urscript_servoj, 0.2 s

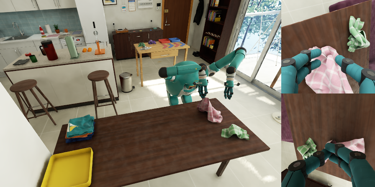R joints 151 65 -83 111 101 -89 -104, 506 -89 235, 41 2 -91, -91 -4 -41, 0, tips 0 -3 144, 12 2 146, -12 8 146. L joints 12 143 37 121 -68 49 46, 498 167 170, 46 -16 -87, 82 -29 49, 26, tips 0 22 145, 12 -21 147, -12 -21 147. Torso joints 310. Base. Camera 1352 -748 959, -81 13 -58, 19 98 -5
servoj([2.6415, 1.1374, -1.4421, 1.9413, 1.7562, -1.5550, -1.8119]) # right
rq_move(255) # right
set_thumb([0.000, -0.003, 0.144]) # right
set_index([0.012, 0.002, 0.146]) # right
set_middle([-0.012, 0.008, 0.146]) # right
servoj([0.2035, 2.4892, 0.6452, 2.1198, -1.1923, 0.8515, 0.7992]) # left
rq_move(203) # left
set_thumb([0.000, 0.022, 0.145]) # left
set_index([0.012, -0.021, 0.147]) # left
set_middle([-0.012, -0.021, 0.147]) # left
set_torso([0.310])
set_base([0.000, 0.000, 0.0000])

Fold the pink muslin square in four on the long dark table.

servoj([2.6547, 1.1877, -1.3857, 1.9390, 1.7018, -1.5809, -1.8767]) # right
set_thumb([0.000, 0.006, 0.140]) # right
set_index([0.012, -0.004, 0.143]) # right
set_middle([-0.012, -0.001, 0.143]) # right
servoj([0.2049, 2.4896, 0.6461, 2.1190, -1.1909, 0.8536, 0.7989]) # left
set_thumb([0.000, 0.022, 0.146]) # left
set_index([0.012, -0.022, 0.146]) # left
